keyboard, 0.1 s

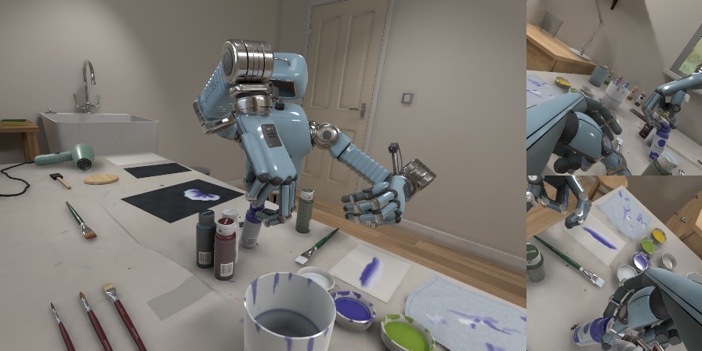R 5 187 467, -42 83 37, 63 56 -54, 23, tips 16 69 126, 26 109 127, 6 109 127, -9 61 62, -21 61 54. L 209 212 559, -92 34 19, 20 0 98, 62, tips 16 -50 128, 26 -128 127, 7 -128 127, -9 -63 72, -21 -60 63. Camera 293, 2 27 96, 100 -7 0

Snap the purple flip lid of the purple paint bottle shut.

R> d4 r2 s3 k1 l1 x2 thumb 0 -2 -1 index 0 1 0 ring 0 1 0
